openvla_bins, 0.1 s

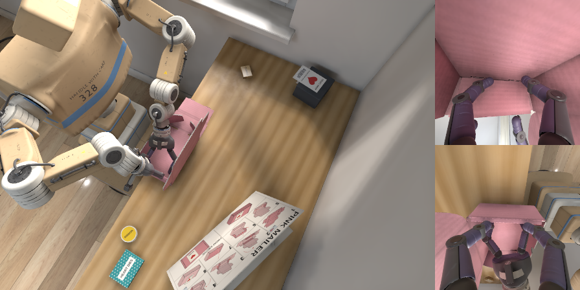R -235 87 1106, 9 18 98, -89 -43 16, 57, tips 0 -37 146, 0 36 146. L -211 93 1177, -9 89 44, 99 12 -4, 50, tips 0 33 146, 0 -33 147. Base. Camera 1152, 1 -36 -93

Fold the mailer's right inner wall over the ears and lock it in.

128 129 131 128 128 128 116 128 128 128 128 128 128 128 128 128 128 128 128 102 128 128 128 128 128 128 128 128 128
